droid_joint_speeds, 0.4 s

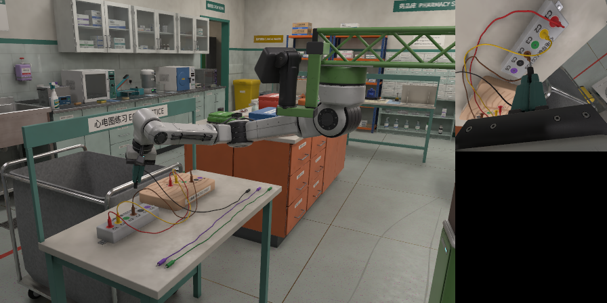R joints 22 73 -80 88 52 -97 109, 978 119 199, 33 -13 -94, 72 67 16, 5. Torso joints 446. Base. Camera 245 1114 625, 35 -90 -26, -93 -37 1

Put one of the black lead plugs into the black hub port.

[0.05, 0.08, -0.57, -0.17, -0.53, 0.33, -0.42, 1.00, 0.000, 0.000, 0.000, 0.000]
